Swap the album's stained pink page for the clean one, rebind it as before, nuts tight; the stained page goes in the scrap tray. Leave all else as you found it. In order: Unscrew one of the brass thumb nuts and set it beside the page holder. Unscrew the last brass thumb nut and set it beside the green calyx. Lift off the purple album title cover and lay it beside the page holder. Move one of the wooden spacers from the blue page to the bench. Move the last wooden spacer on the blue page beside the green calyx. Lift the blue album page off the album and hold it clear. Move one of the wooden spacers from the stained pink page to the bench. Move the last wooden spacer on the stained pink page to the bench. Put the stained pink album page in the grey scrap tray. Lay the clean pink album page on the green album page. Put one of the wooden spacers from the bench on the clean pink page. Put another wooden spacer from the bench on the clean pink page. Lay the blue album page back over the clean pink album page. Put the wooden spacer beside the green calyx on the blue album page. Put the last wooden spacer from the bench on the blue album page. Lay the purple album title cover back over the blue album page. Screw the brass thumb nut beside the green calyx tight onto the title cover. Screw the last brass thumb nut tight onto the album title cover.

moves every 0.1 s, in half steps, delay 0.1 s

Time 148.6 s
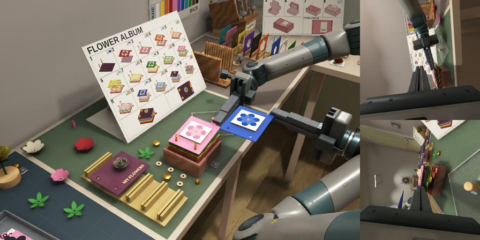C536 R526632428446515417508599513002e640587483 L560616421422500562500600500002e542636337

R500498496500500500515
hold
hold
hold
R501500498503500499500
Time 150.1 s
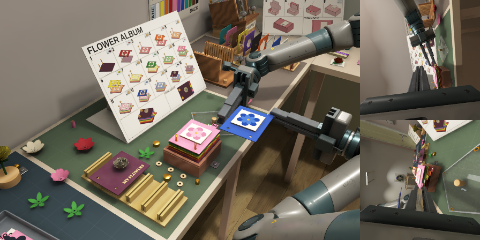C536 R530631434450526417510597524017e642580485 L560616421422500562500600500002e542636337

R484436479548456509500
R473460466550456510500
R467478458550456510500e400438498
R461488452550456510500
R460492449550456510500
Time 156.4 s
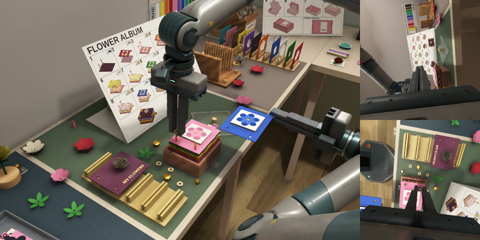C536 R498628414500600500416500554015e567535456 L560616421422500562500600500002e542637338

hold
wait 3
R502500497
R502504497
R502512497
R501518498
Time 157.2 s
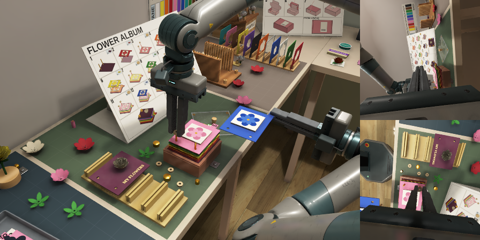C536 R498629413500600500416500554015e567536456 L560616421422500562500600500002e542637338

R499522497
R499524497
R500522496
R501520498
hold
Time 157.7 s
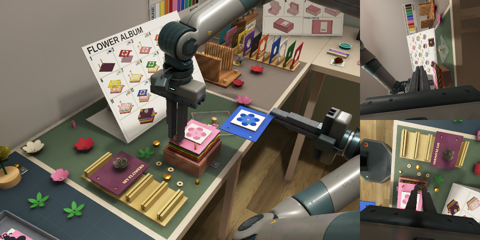C536 R498633413500600500416500554015e566538456 L560616421422500562500600500002e542637338

hold
hold
hold
R501498498500500500509
hold
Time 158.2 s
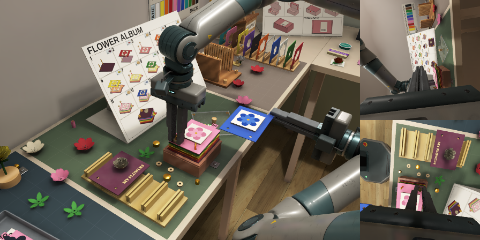C536 R498635413500600500416500554015e566539456 L560616421422500562500600500002e542637338

hold
R502488497
R502474497
R500450493
R497436482
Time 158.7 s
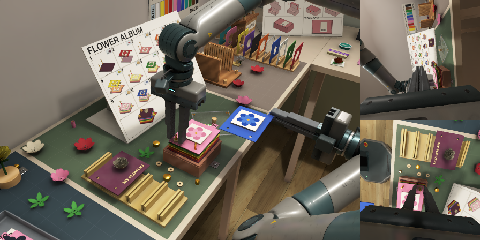C536 R498633413500600500416500554024e566539456 L560616421422500562500600500002e542637338

R486450455
R480484431e460490454
R481532436
R485568457
R497590482
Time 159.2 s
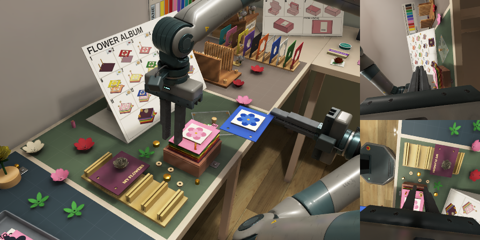C536 R495629404500600500416500554024e562534451 L560616421422500562500600500002e542636337

R500592496
R501574498
R501554498500500500500
hold
R501512498
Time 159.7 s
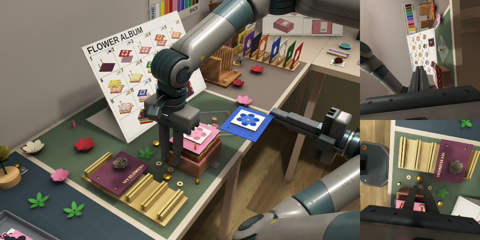C536 R495645403500600500416500554024e559545449 L560616421422500562500600500002e542636337

hold
hold
hold
R501508498
R503518499
R503530499
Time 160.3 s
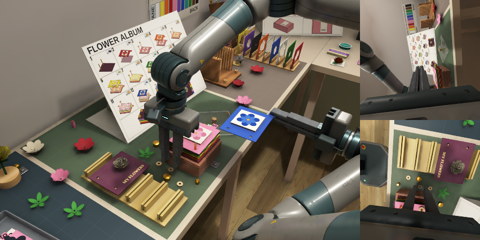C536 R495646403500600500416500554024e559546449 L560616421422500562500600500002e542636337

R502534501
R500530500
R500522500
R501514498
R502506497500500500488
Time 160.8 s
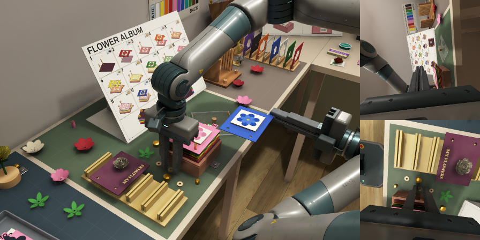C536 R495652404500600500416500554024e558550448 L560616421422500562500600500002e542636337

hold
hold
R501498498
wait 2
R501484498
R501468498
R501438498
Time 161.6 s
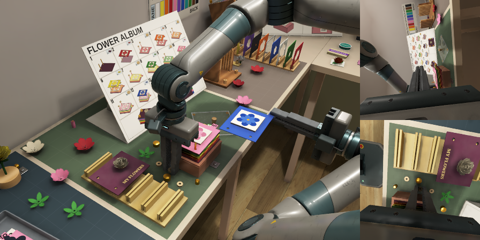C536 R495652404500600500416500554015e559550448 L560616421422500562500600500002e542636337

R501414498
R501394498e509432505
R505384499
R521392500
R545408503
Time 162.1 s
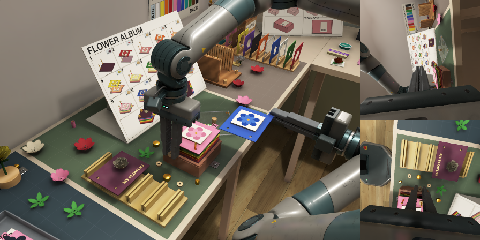C536 R495636404500600500416500554016e560540450 L560616421422500562500600500002e542636337

R575442506
R592474509
R578506508
R551522504
R523520500
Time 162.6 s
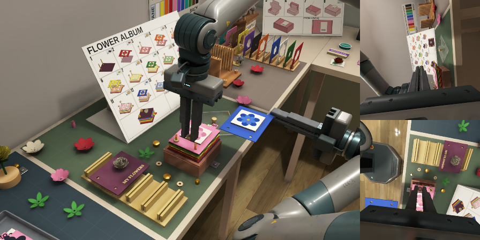C536 R508625405500600500416500554015e569531457 L560616421422500562500600500002e542636337

R508512498
hold
hold
hold
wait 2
R500502496
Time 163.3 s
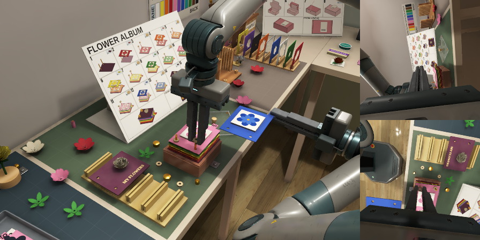C536 R511628406500600500416500554015e570532459 L560616421422500562500600500002e542636337

R500506496
R502514497
R501520498
R501524498
R501524498
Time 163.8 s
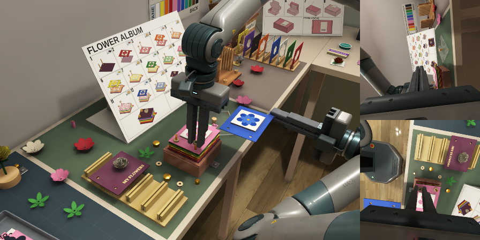C536 R511631405500600500416500554015e570533459 L560616421422500562500600500002e542636337

R501522498
R501518498
hold
hold
hold
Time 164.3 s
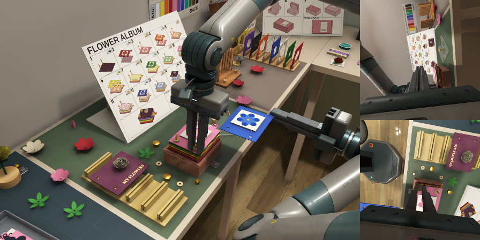C536 R511635405500600500416500554015e569536459 L560616421422500562500600500002e542636337

hold
R499500497500500500509
hold
hold
R502498497
R502492497
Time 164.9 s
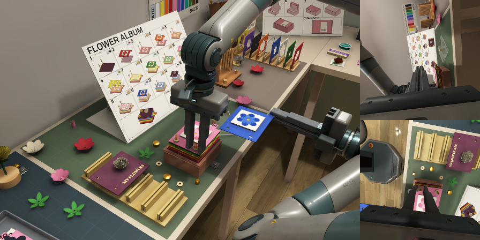C536 R510635405500600500416500554024e569537459 L560616421422500562500600500002e542636337

R502482497
R501460498e506476501
R501436498e511460502
R494422503e512452500
R477422512
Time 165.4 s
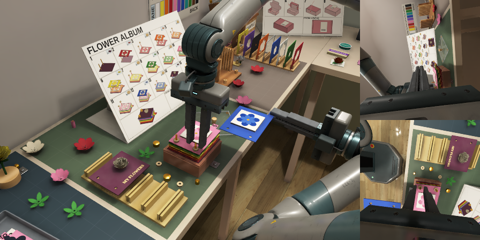C536 R511629405500600500416500554024e570534459 L560616421422500562500600500002e542636337

R467440521 L497500498
R463466520500500500500 L486504501e496508486
R472486516 L469512505e494518467
L447520511e497530445
L429526515e497536429
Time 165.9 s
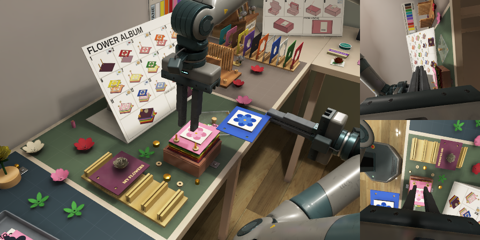C536 R505620409500600500416501554024e570528458 L556618422422500562500600500002e541639333

L415532516500498500500e494534425
L409536517e479520440
R501498498 L407536521e462504458
L414532522e452492475
L424524523
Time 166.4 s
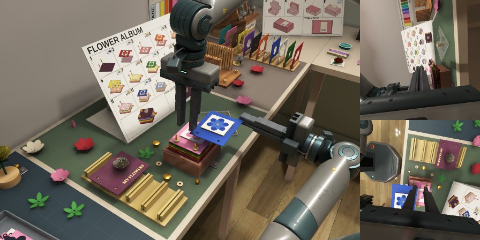C536 R504620409500600500416500554024e570528458 L538625426421500561500600500002e537642322

L441516522
L457510519
L473506515
L486502508
hold
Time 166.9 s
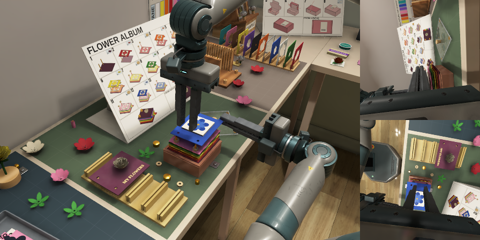C536 R504620409500600500416500554024e570528458 L529627430421500562500600500002e533641321

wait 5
L501500498
L499502497
L499508497
L499510497
L501510498
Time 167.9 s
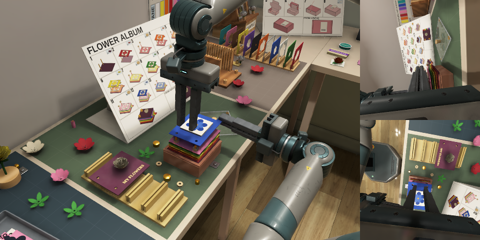C536 R504620409500600500416500554024e570528458 L528628430421500562500600500002e532641321

L500506500
L499502502500496500500
L496500502500494500500
L500500500
L502500497500500500500
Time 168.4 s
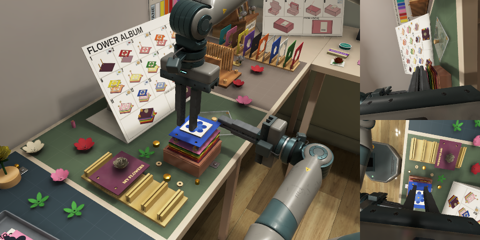C536 R504620409500600500416500554024e570528458 L528630431420500560500600500002e534641322

L507500492500506500500
L508500491500508500500
L507500492500508500500
hold
L498500499502500501500
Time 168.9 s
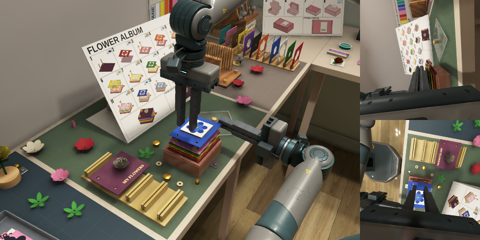C536 R504620409500600500416500554024e570528458 L529630430422501562500600500002e532641320

L496502502502496501500
L496510502e502496508
L500518500
L501516498
hold
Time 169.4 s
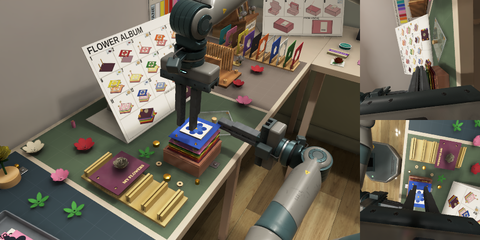C536 R504620409500600500416500554024e570528458 L528632430421500562500600500002e533641320

hold
hold
hold
L501500498500500500512
hold
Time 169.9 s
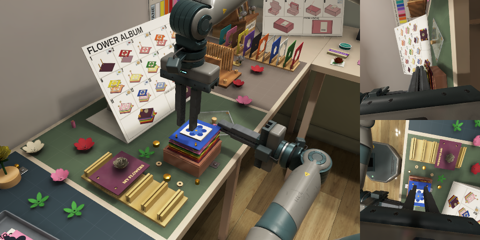C536 R504620409500600500416500554024e570528458 L528633430421500562500600500004e533641320

hold
hold
R495498497 L506498494
R483498497 L513496489
R461498496 L531498478
R433498496 L549498466
